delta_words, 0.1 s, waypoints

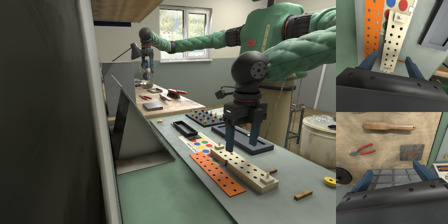R -141 58 1228, 0 100 0, 54 0 -84, 110. L 203 242 445, 0 100 0, 93 0 37, 76. Base. Camera 1193, -1 30 95, 100 3 0

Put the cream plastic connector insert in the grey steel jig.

R right 0 tipaway 0 L down 12 near 1 tipaway 0 B500499500
